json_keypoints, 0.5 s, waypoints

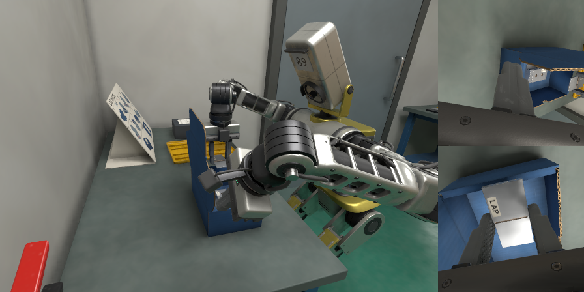R 439 20 923, -1 0 -100, -100 1 1, 40. L 527 319 979, 21 -58 -79, -15 -81 56, 0. Base. Camera 661 690 1269, -29 -87 -39, -95 30 3
{"right": {"points": [439.7, 19.8, 1042.9, 468.6, 19.3, 922.6, 408.8, 20.1, 923.2]}, "left": {"points": [502.2, 388.2, 1073.0, 525.7, 310.5, 984.1, 528.8, 326.8, 973.0]}, "base": [0.0, 0.0, 0.000]}

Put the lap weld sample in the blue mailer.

{"right": {"points": [443.8, 84.8, 979.7, 471.3, 84.7, 859.6, 415.6, 85.4, 859.8]}, "left": {"points": [502.1, 388.3, 1073.0, 525.6, 310.5, 984.2, 528.7, 326.8, 973.0]}, "base": [-0.1, 0.0, 0.000]}
